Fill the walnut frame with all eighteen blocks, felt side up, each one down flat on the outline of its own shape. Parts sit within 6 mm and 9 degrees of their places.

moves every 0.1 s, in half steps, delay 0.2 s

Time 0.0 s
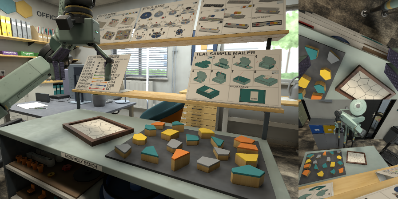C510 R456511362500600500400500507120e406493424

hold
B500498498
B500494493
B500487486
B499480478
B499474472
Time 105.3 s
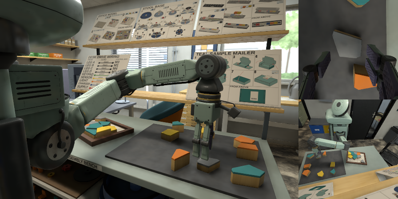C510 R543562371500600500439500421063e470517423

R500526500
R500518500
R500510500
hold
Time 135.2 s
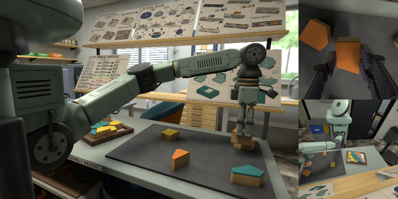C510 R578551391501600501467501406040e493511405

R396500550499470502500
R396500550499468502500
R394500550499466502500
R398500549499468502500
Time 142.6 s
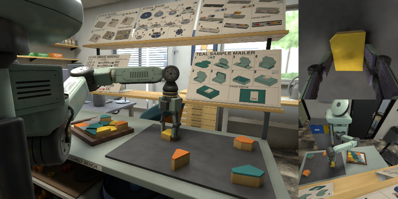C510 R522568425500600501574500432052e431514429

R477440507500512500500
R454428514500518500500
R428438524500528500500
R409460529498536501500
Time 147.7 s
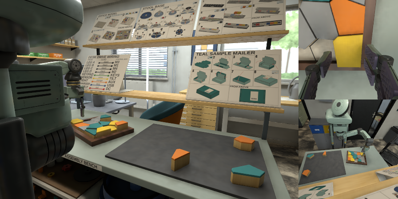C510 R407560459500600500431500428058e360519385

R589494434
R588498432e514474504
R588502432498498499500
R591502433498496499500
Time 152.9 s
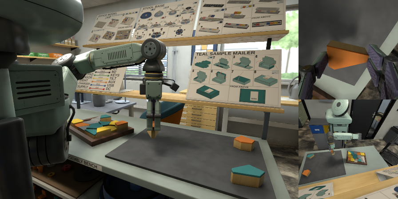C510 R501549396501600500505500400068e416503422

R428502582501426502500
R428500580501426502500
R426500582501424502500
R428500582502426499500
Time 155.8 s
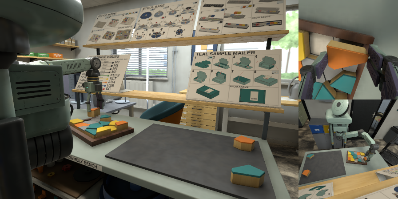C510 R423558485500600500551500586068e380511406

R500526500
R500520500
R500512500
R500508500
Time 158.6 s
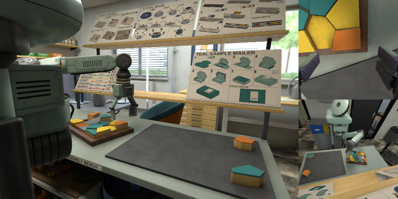C510 R472556439499600500577500564097e387508410

R582500425498520499500
R582500425498520499500e573502537
R582500425499520498500e582518542
R581500428499520498500e583508534
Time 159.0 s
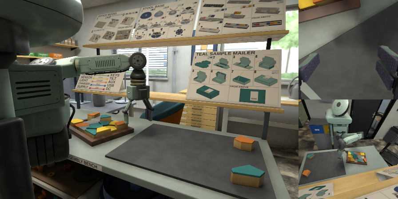C510 R490556423499600500585500552097e399507417

R581500428500520500500e590490521
R582500425500520500500e595490518
R580500426498520499500e602516522
R579500428498520499500e605518515
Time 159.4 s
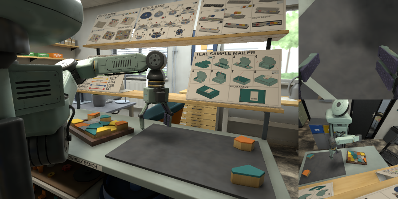C510 R508557407499600501592500538097e418508424

R582500425499522498500e607504502
R582500425500520500500e603492490
R582500425499520498500e603492482
R581500428499520498500e599494477
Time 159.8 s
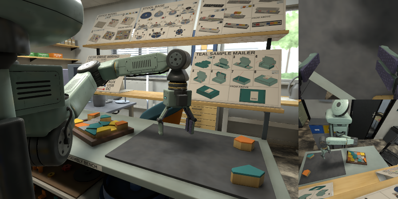C510 R525556391499600500597501524097e441509427

R580500426499520498500e600496470
R583500423499520498500
R581500428499516498500
R579502428499514498500
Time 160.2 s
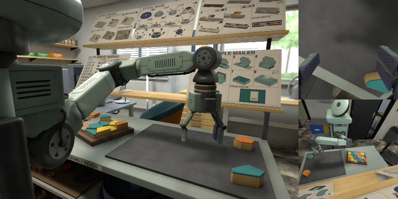C510 R543557374499600500600501509097e464508421

R579508428499512498500
R569514438501508498500
R553520453501506498500
R533524471
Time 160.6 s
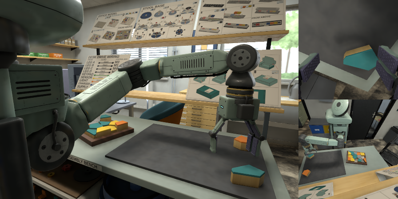C510 R560558359499600500600501499097e484507410

R514526492
R502518501
hold
hold
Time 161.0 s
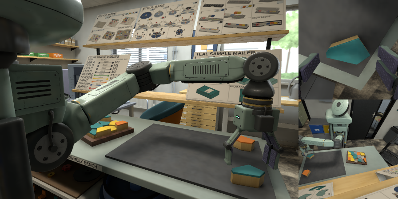C510 R566563354500600501600500497097e493510405

hold
R502510499
R502518499498500501500
R502518499
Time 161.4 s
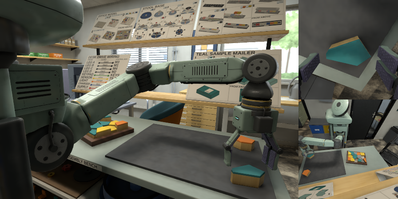C510 R566563354500600500600500497097e492510405

R500512500
R500506500
R500504500
Re502508501
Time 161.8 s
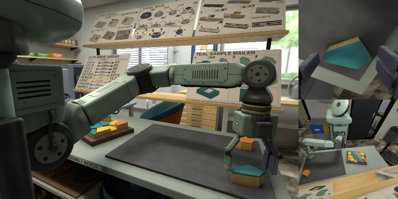C510 R566566354500600500600500497097e493511406

R500500500500500500460
R500500500500500500460
R500500500500500500460
R500500500500500500460
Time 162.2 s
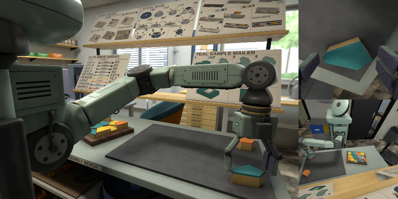C510 R566567354500600500600500497095e493513406

R500500500500500500460
R502500499500500500490
R502500499500500500490
R500500500500500500490
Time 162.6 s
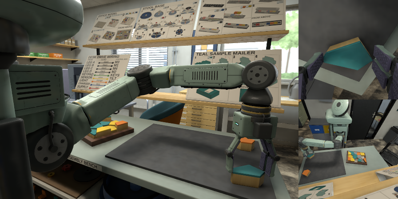C510 R566567354500600500600500497085e493513406

hold
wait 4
R501484502
R497466503
R483444513
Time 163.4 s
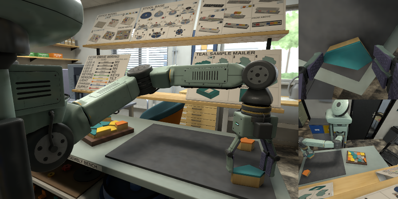C510 R566567354500600500600500497085e493513406

R469432528
R450438544500498500500
R434456559501496502500
R424478568501496502500e419494549
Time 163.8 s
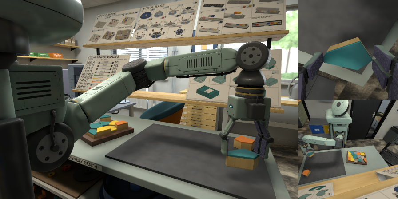C510 R562554358500600500600500497085e489508407

R421492572501496502500e413504551
R419498572501496502500e408508548
R421500572499496502500e408510542
R419502572499494502500e405514537
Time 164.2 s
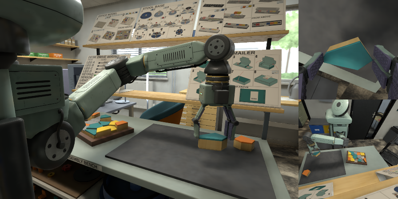C510 R546550372501600500600499500085e471505417

R419502572e405516530
R419500572501496502500e405518524
R420500574501496502500e404520520
R420500574501494502500e404522514
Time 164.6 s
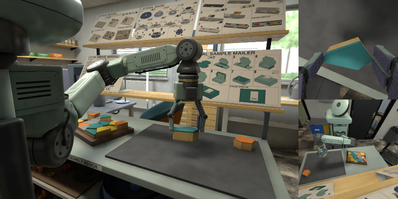C510 R528550388500600499600500503085e451508425

R421500572e404522508
R421500572500496500500e409526502
R421500572500494500500e405508489
R419500572501494502500e401494477
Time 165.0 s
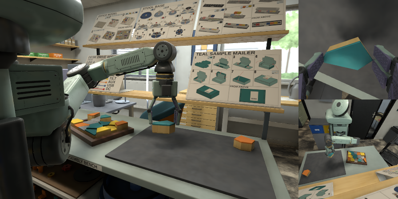C510 R511550403500600499600500507085e430513428

R421500570501496502500e414502478
R421500572501496502500e417500473
R422500573501496502500e416492464
R421500570501496502500e430500467
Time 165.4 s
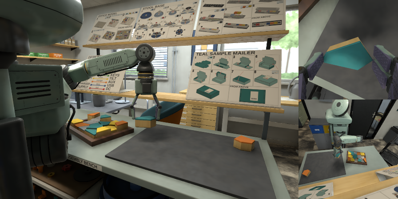C510 R494550419501600499599500510085e410514425

R421500572500496500500e437510471
R421500572500494500500e441494463
R419500572e447490462
R419498572502496501500
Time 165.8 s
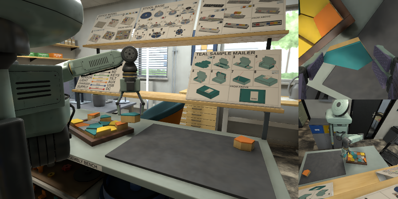C510 R477550434501600499599500513085e394515418

R423500571502496501500
R423502571501496502500e469490472
R426504566500496500500e475484472
R434506559
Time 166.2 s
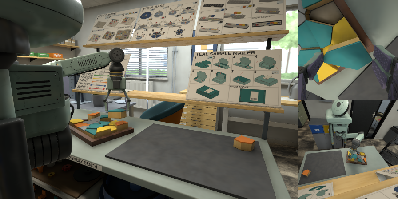C510 R460550450500600499599500517085e384515411

R446512550
R467514531
R484516515
R493512506
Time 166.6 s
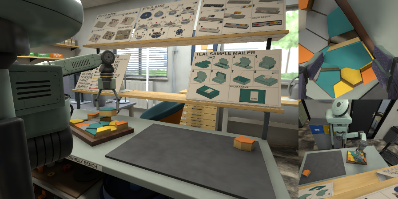C510 R446552462501600499598500518085e379515407

R499508502
hold
hold
hold
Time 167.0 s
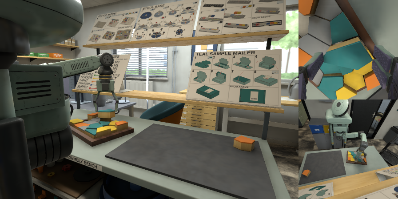C510 R445554463500600499598500518085e378516407

R502502499
R502506499
R502518499
R502528499
R500534500
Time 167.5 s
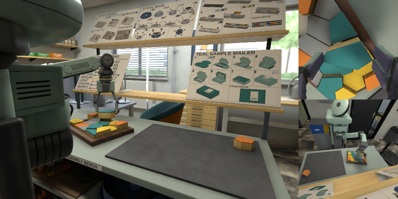C510 R445555463500600499598500518085e378517407

R500536500
R500532500
R500526500
R500518500
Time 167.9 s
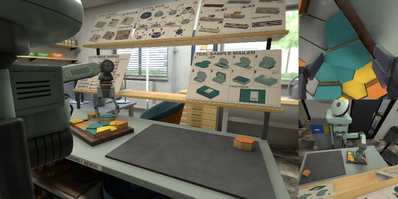C510 R445563463500600499598500518085e377520408

R500510500
R500504500
hold
hold
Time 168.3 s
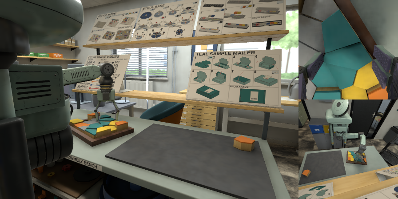C510 R445566463500600499598500518085e376522408

R500502500500500500510
R500502500500500500505
hold
hold
R500490500
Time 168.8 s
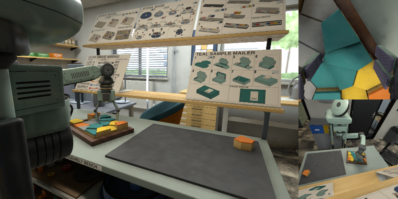C510 R445566463500600499598500518090e376522408

R500474500
R513462496500502500500
R537460485500506500500
R565468474500516500480
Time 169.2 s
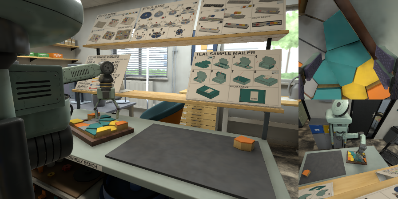C510 R446562463500600500598500518090e377521407

R588480465500526500500
R599492460500538500500
R604496458500550500500
R603498459500556500500
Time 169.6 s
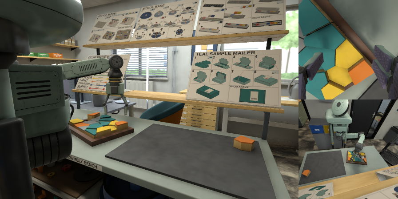C510 R461557457500600500600500503082e383516412

R603500459500562500500e569510544
R601500460499564498500
R603502459499566498500
R599502460499562498500
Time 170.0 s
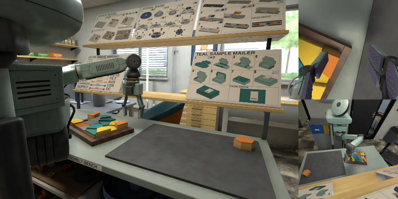C510 R483556448499600500592501460070e398516420

R603500459499564498500
R603500459500564500500
R603500459502566499500
R603500459501566498500
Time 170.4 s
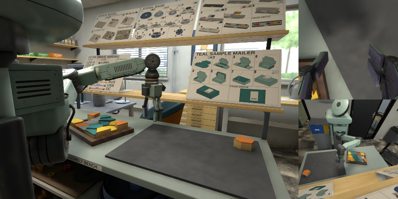C510 R505556439500600499563500422070e416517428

R603500459499564498500
R603500459499564498500
R603502459499566498500e599496489
R603500459500566500500e596484480
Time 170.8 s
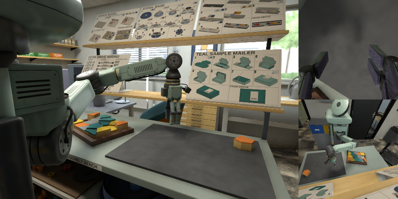C510 R527556430499600500519500402070e437518430

R603498459501564498500
R601498460501564498500
R603502459501566498500
R603500459501564498500
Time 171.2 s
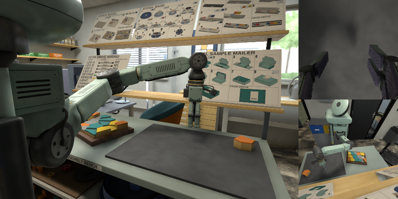C510 R549556421500600500471499404070e459517427

R603500459499562498500
R603502461500558500500
R603504461502550499500
R594506464501538498500
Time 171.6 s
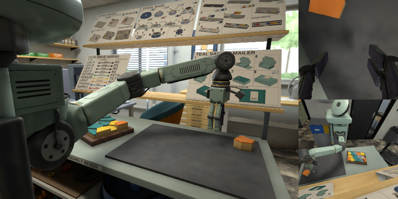C510 R571556412499600499430499429070e482518417

R580510468501528498500
R556518479501516498500
R531524491501508498500
R513520500
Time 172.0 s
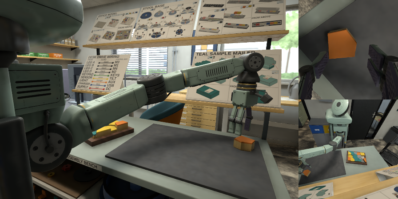C510 R590558404499600500414499450070e502520400

hold
hold
hold
R498510501500498500500
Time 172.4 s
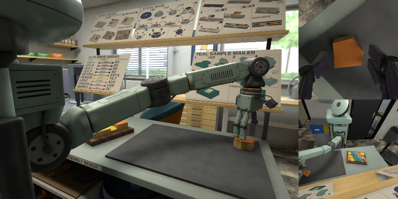C510 R593561404500600500413500452070e505522397

R498520501
R498524501499498498500
R499520502
R500514500
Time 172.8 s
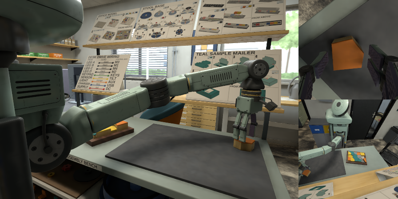C510 R593564404500600500413500451070e505523398

R502510499
R500504500
hold
hold
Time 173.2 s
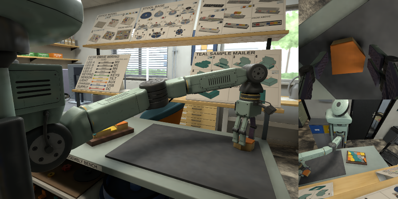C510 R593567404501600500413501450070e504524400

R500500500500500500460
R500500500500500500460
R500500500500500500460
R500500500500500500460
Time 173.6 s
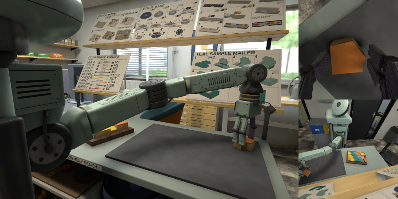C510 R593567404501600500413501450066e504524400

R500500500500500500490
R500500500500500500490
R500498500500500500490
R498484501
